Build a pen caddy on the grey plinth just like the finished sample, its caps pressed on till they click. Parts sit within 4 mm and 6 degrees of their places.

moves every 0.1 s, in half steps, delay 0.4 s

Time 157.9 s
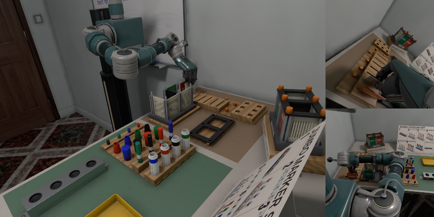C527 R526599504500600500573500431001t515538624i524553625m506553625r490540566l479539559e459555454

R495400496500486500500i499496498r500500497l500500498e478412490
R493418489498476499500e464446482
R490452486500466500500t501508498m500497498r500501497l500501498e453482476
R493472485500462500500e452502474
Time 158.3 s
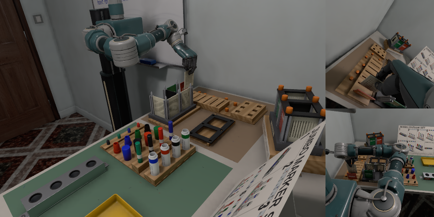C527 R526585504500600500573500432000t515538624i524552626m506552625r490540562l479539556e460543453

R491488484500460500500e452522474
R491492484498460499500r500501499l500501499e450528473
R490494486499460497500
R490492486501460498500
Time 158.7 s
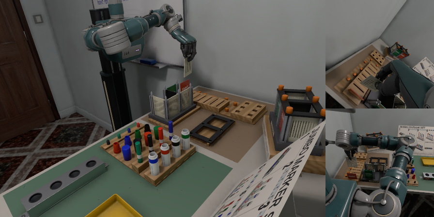C527 R524568501500600500585500447000t515538624i524552625m506552625r490541559l479540553e453530450

R491492484500462500500t500507498r499501499
R491492484500462500500
R493492485500460500500
R491492484501460498500
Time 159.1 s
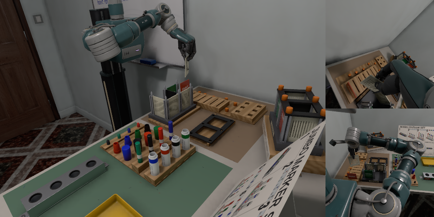C527 R523567498501600500595499469000t515539624i524552625m506553625r490541558l478541552e444535445

R491492484501460498500
R491492484498460499500
R491492484498460499500
R491492484500462500500
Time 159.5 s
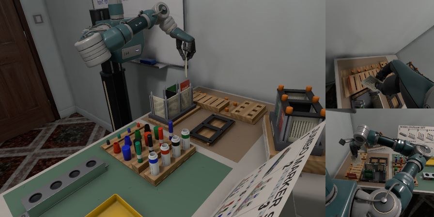C527 R521565493501600501600499501000t515538624i524552625m506553625r489542557l478541552e435538441

R491490484501462498500
R490492486500460500500
R491492484500460500500
R493492485500460500500
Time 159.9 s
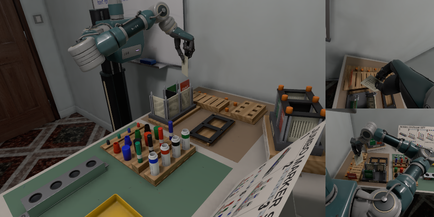C527 R519563489502600501596498529000t515538624i524552625m506553625r489542557l478541552e429541440

R493496485498460499500
R492502486498462499500
R493522491500474500500e496516500
R497538497500486500500e494516500
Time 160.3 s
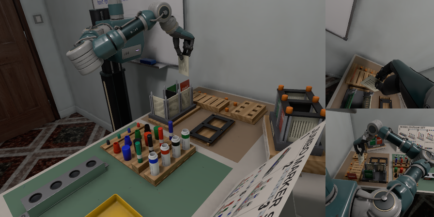C527 R517562486502600503584497554000t515538624i524552625m506553625r489542557l478541552e428543439

R498532499e494514500
hold
hold
hold
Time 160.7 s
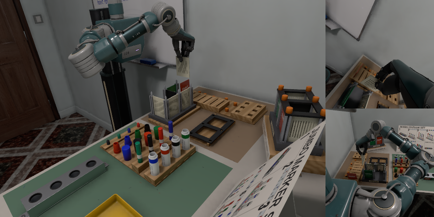C527 R516564483502600503570496572000t515538624i524552625m506553625r489542557l478541552e428546440

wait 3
R500506504503502499500
R502512505504504500500
R501520503504502500500
R501524503
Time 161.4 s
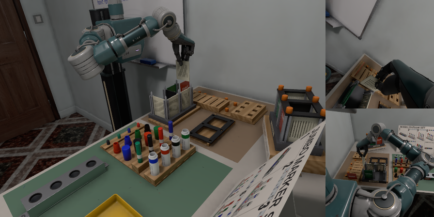C527 R516567482502600503569496572000t515538624i524552625m506553625r489542557l478541552e427548440

R499526504
R500522504
R500520504
R500518504
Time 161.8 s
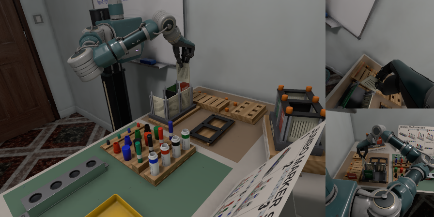C527 R516570482503600505570494571000t515538624i524552625m506553625r489542557l478541552e427550440

R499510504
hold
hold
R501500503
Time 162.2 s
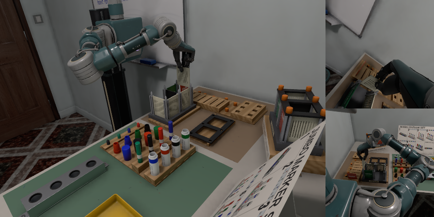C527 R516575483503600505570494571000t515538624i524552625m506553625r489542557l478541552e426552440

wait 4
R500500504
hold
hold
hold
R501498503
hold
hold
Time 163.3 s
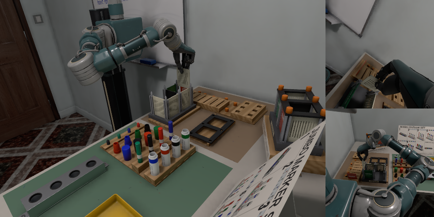C527 R516576483503600505570494571000t515538624i524552625m506553625r489542557l478541552e425553440

hold
R499524504
R499550504
R499568504502500501500
R501568503
R501562503501500498500e488524504
R501552503
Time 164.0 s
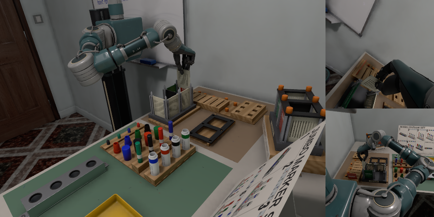C527 R516579483503600505570494571000t515538624i524552625m506553625r489542557l478541552e425554440

R499536502
R499524504
R501510503
hold
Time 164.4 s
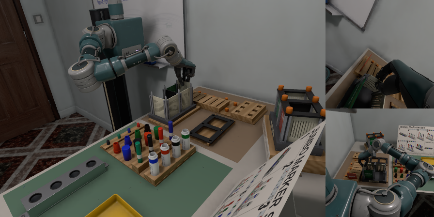C527 R516592483503600506570493571000t515538624i524552625m506553625r489542557l478541552e423560441

hold
Rt501505498i499497499m500497499
R499502502t500502500i500499500m500499500
R499500502t500499500i500501500m500501500
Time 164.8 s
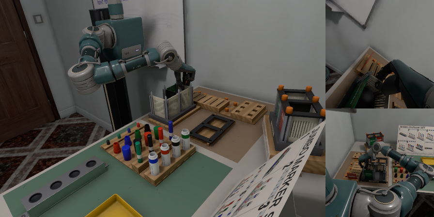C527 R516596483504600506570493571000t514539624i524552625m506553625r489542557l478541552e422562441

Rt500499500i500501500m500501500
R500496504t500498500i500502500m500502500
R500490504t500498500i500503500m500503500
R499468504t500495500i500507500m500507500r500499501l500500501
R499448504500502500500i500507500r501498503l501498503
R501438509500510500500r500499506l501498503
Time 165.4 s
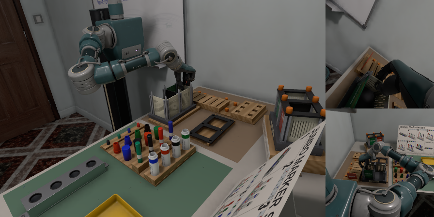C527 R516596483504600506570493571002t515537624i524554625m506554625r489542557l478541552e422562441

R503444516499520502500m500502500r500499505l501498503
R502466522499530502500r500500504l501499503
R504490525499536502500l500500502
R504504525499540502500r500500502l500500502
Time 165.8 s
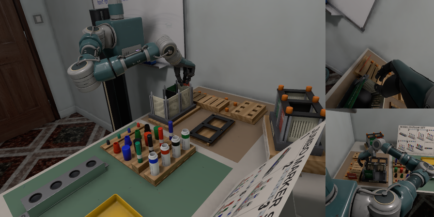C527 R516589483504600506571493570013t514532624i524560625m506560625r490541559l478540554e423560441

R504504525499540502500r500500502
R505506527500540500500l500500502e504492500
R505504527500540500500e509490499
R505506527499540502500
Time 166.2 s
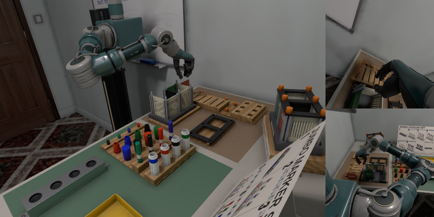C527 R517583487503600505584494553015t514532624i524562625m506562625r490540564l479539557e423556440

R503504527499540502500
R505504527499540502500
R505504526499542502500
R505506526501540503500
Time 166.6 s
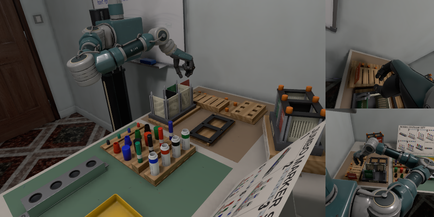C527 R518585491504600503596495527015t515532624i524562625m506562625r490540566l478539559e424554440

R503506527499540502500
R503506527499540502500
R505504527499540502500
R505506526499540502500
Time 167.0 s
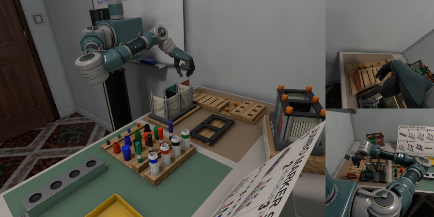C527 R518586496503600502600497502015t515532624i524562625m506562625r490540566l478539559e431554441

R505506526499540502500
R504506525499540502500
R503506527499540502500e559494531
R505510527499540502500e559476531
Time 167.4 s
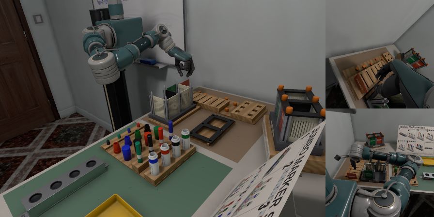C527 R519587500502600502596498474015t515532624i524562625m506562625r490540566l478539559e441555444

R505514526499536502500e552460526
R502532518499526502500e535466520
R501542509499514502500e516480508
R499532504499506502500e507492505
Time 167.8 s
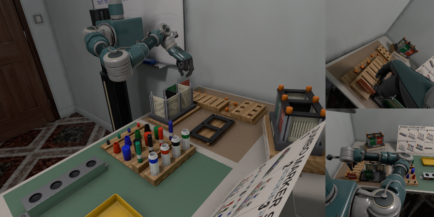C527 R520588505501600501585499447015t515532624i524562625m506562625r490540566l478539559e453555450

R499512502
R500500504
hold
hold
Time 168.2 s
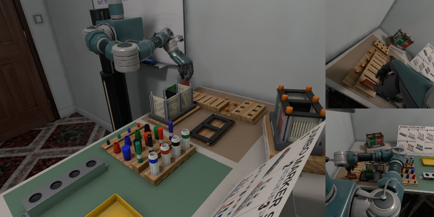C527 R521595508500600500573500431015t515532624i524562625m506562625r490540566l478539559e460549454

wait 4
R496512505
R493524508
R493530508
R496528505
R499518504
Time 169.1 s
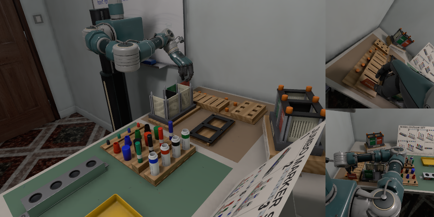C527 R521596509500600500573500431015t515532624i524562625m506562625r490540566l478539559e461549454

hold
hold
hold
Rt500505500i500495500m500495500
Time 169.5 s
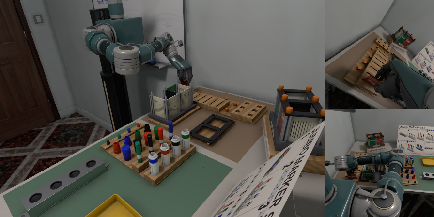C527 R519601509500600500573500431015t515532624i524562625m506562625r490540566l478539559e461552454

hold
Rt500505500i500495500m500495500
Rt500505500i500495500m500495500
Rt500505500i500495500m500495500
Rt500505500i500495500m500495500
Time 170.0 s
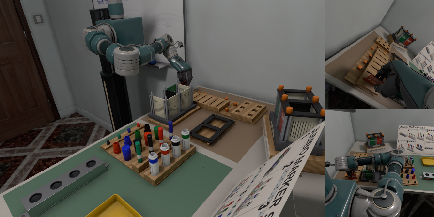C527 R519602509500600500573500431010t515534624i524559626m506559625r490540566l478539559e460553455

R499490502t501503499i499498499m500499499
R499472502t501507497i499497498m500498498r500500498l501501498
R499450502t501509496i499497498m500497498r500500497e503458497
R500434504t501509497i499495498m500496498r500500497l501500497
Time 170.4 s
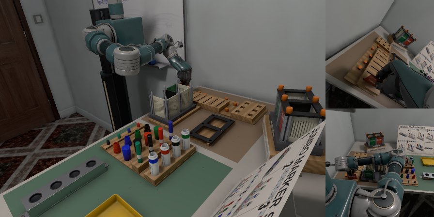C527 R519602509500600500573500431001t515538625i524554626m506554626r490540566l478539559e460553455

R500418504r500500497l500500498
R499400504m499495498r500500497l500500498
R494392493r500500497l500500498e475344497
R484394481e453342489
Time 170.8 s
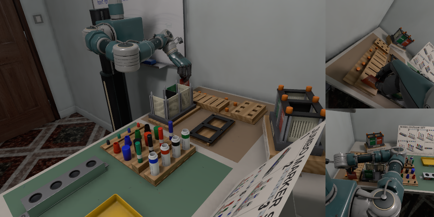C527 R519595509500600500573500431000t515540624i524554625m507554625r490540564l479540558e461549454

R464408459i499496499r500501497l501501498e428404475
R445444435500500500500e408480455
R436470414499500497500e385502447
R429484409m500496498r500501498l500501499e373512451
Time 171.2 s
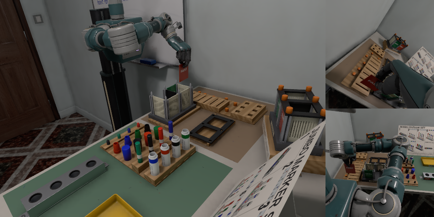C527 R519575508500600499573499431000t515539624i524553625m506553625r490540560l479539555e460532454

R428488413498500499500
R430488414498500499500
R432490415498500499500
R432496415498500499500
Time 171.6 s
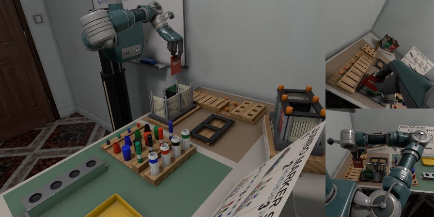C527 R508564494502600500573499431000t515539624i524553626m506553625r490541558l479541553e442520446

R444510432498500499500
R466530460498500499500
R489534485
R498520499
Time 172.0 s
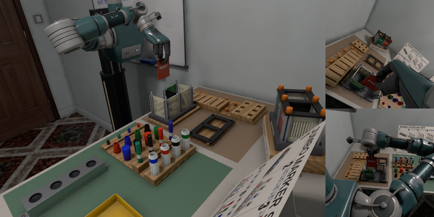C527 R495562477502600499573498431000t515539624i524553626m506553625r490542557l479541552e415525439

hold
hold
hold
hold
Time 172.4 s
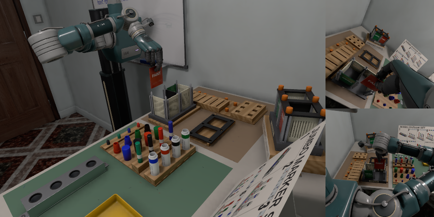C527 R487567467503600498573497432000t515539624i524553626m506553625r490542557l479541552e399531439

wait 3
R501508503499502497500
R503516503498502495500
R501522503
R500522504
R499522504
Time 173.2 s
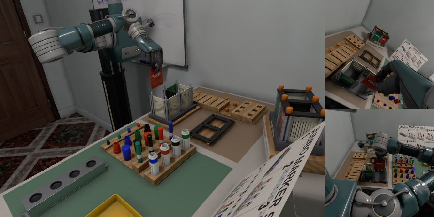C527 R487567467503600498573497431000t515539624i524553626m506553625r490542557l479541552e399531439

R500520504
R501518503
R501516503
R499510502
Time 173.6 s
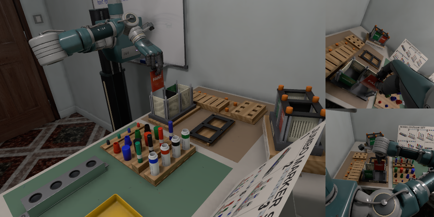C527 R487571467505600497572494431000t515539624i524553626m506553625r490542557l479541552e398534439

hold
R499500504
R500500504
hold
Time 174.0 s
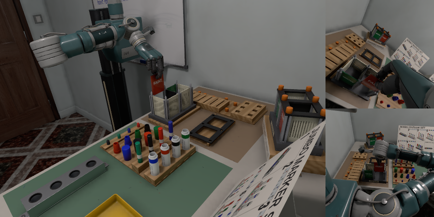C527 R487575467505600497572494431000t515539624i524553626m506553625r490542557l479541552e398536439

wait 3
R501522503
R501548503
R499568504
R499570504
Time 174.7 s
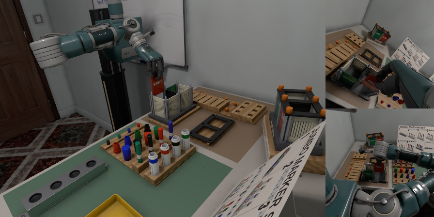C527 R487576467505600497572494431000t515539624i524553626m506553625r490542557l479541552e398536439

R499562504
R501550503
R501534503
R500524504
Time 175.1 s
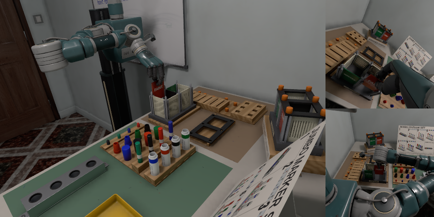C527 R488582467505600497572494431000t515539624i524553626m506553625r490542557l479541552e398540439

hold
hold
hold
hold
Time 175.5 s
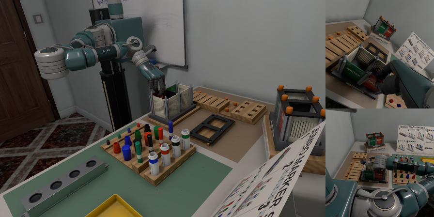C527 R487595467505600497572494431000t515539624i524553626m506553625r490542557l479541552e398546439

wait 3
Rt500504499i500498499m500498499
R499498502t499500500i500499500m500499500
Rt500499500i500501500m500501500
R501496503t500499500i500502500m500502500
R501496503t500498500i500503500m500503500
R501490503t500497500i500503500m500503500
R499470504t500492500i500509500m500508500r500499502l500499502e496482500
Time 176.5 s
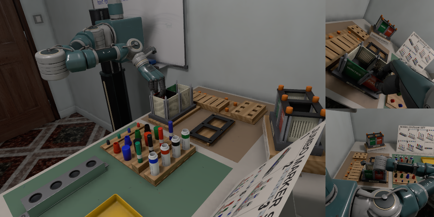C527 R487596467505600497572494431000t515539624i524554626m507554625r490542557l479541552e397547439

R501448503500498500500t501487500i500513500m500513500r500499506l500499504e493468497
R510432495498490499500i500512500m500512500l500499503
R519432488500482500500
R529452479500472500500r500500502l500500502
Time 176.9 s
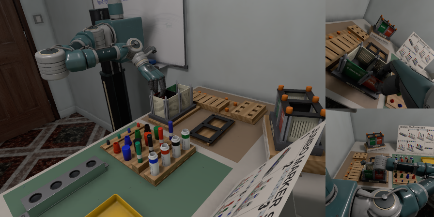C527 R487596467505600497572494431005t514536625i524556626m507557625r490542557l479541552e398546439

R538482474499466502500r500500502
R541498470499462502500
R543500471499460502500r499500502l500500502
R541500470497460501500
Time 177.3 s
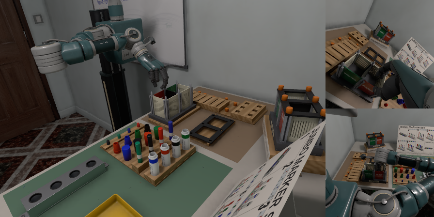C527 R489583465506600497576494436031t515524625i524570626m507570625r490541562l478540556e397540439

R542498473498460499500e509494499
R542498473500460500500l501499501e516498497
R543500471499460502500
R541502470497460501500
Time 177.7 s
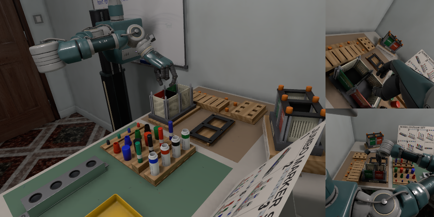C527 R497581459504600499591496458032t515523625i524570626m507571625r490541565l478540558e396540439

R541500470497460501500
R540498472498460499500
R542498473500460500500
R542498473499460502500
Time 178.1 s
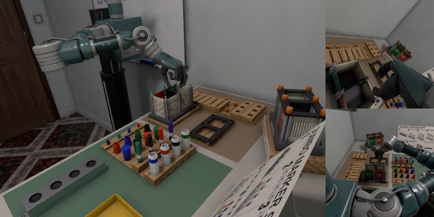C527 R506581453504600500599496485032t515523625i524571626m507571625r490541566l479539559e400540439

R543500471497460501500
R543498471497460501500
R540498472497462501500
R540498472497462501500
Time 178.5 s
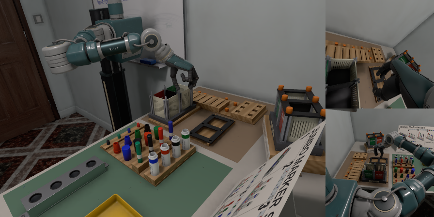C527 R515581447503600501599497514032t515523625i524571626m507571625r490541566l479539559e408541438

R541500470499460502500
R543500471499460502500
R542506473497460501500
R536534477497466501500
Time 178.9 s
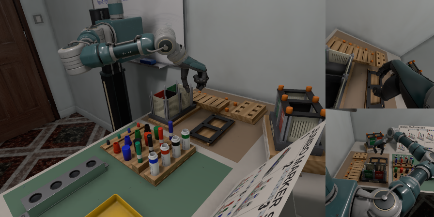C527 R523581441502600501593498538032t515523625i524571626m507571625r490541566l479539559e422543439

R529568481497472501500
R515596489497484501500e552534526
R506602496e526540516
R499588502e514540509
